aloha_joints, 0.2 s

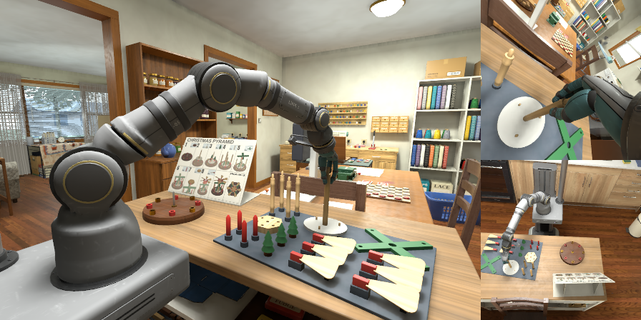R joints 34 47 15 62 -7 36 -6, 631 -241 1007, 0 0 -100, 96 -28 0, 9, tips 13 27 105, 20 49 106, 5 50 106. Torso joints 579. Base. Camera -141 -425 1190, 82 54 -16, 55 -83 0
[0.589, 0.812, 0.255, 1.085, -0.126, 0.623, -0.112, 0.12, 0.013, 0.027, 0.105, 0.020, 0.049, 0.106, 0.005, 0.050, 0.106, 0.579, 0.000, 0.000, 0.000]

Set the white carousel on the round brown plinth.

[0.586, 0.785, 0.259, 1.024, -0.120, 0.710, -0.113, 0.00, 0.014, 0.035, 0.103, 0.020, 0.045, 0.104, 0.005, 0.046, 0.104, 0.579, 0.000, 0.000, 0.000]
